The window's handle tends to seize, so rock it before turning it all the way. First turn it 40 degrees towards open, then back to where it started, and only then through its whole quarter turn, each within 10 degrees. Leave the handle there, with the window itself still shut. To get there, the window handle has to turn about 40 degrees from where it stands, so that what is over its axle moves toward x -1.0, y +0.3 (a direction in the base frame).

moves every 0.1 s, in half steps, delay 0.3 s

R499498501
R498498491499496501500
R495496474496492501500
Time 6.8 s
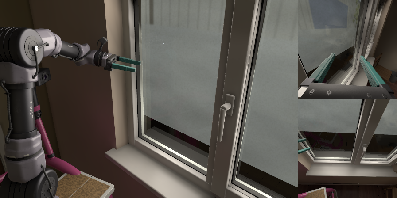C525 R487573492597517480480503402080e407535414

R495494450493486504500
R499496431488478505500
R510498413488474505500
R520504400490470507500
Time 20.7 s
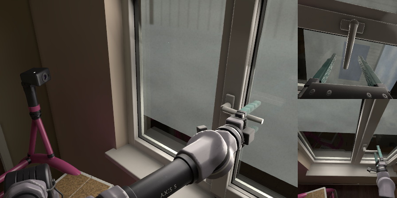C525 R577585403571500571494400506079e450592308

R437498443
R437498446
R451498458
R466496472
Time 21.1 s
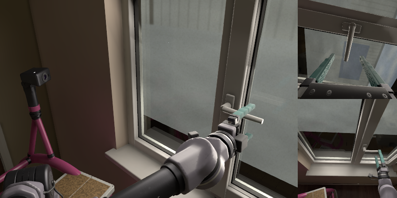C525 R569584394571500570494400506080e441593303

R484498488
R493498498
hold
hold
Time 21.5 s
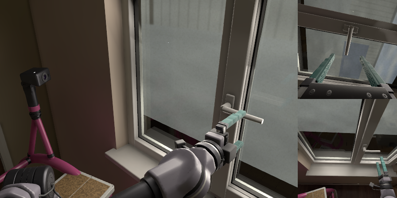C525 R560584385571500570494400506080e428594298

hold
hold
hold
R498498504
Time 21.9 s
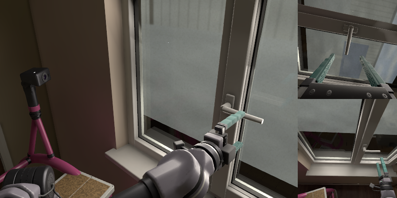C525 R560585385571500571494400506080e428595298

hold
hold
hold
hold
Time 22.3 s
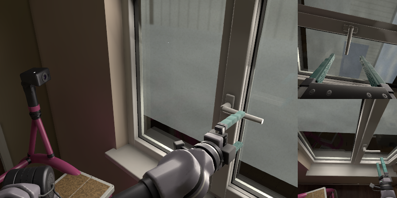C525 R560585385571500571494400506080e428595298

done
